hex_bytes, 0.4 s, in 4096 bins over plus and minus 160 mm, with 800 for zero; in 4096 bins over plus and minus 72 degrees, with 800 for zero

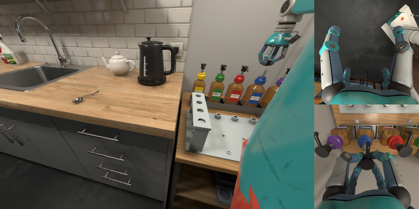R 546 129 581, 1 100 1, -52 0 85, 16, tips 0 -14 122, 14 0 123, 0 16 123, -15 0 123. L -530 124 -26, 0 100 0, 68 0 73, 126, tips 0 73 123, 73 0 123, 0 -73 123, -73 0 123. Base. Head -47 33. Camera 415, 0 54 84, 100 0 0

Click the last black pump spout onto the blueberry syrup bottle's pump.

7C085B817800800800FC380080080080580D8097F37F77F77FE80D7F7804800802800800800000800800800800800800800800800800800800800800800800800
